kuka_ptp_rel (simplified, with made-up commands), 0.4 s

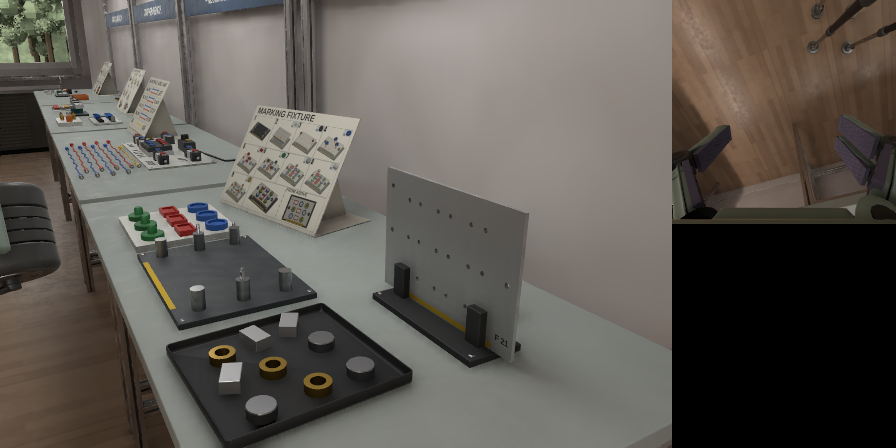R joints 10 108 66 105 65 107 57, 395 -396 990, 0 0 -100, 0 100 0, 120. Torso joints 573. Base. Camera 798 -673 1305, 15 94 -31, 99 -16 0

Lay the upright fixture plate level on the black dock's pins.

PTP_REL {A1 -0.06, A2 -0.27, A3 0.15, A4 0.37, A5 0.24, A6 -0.18, A7 -0.14}
SET_torso({t1 13.1})
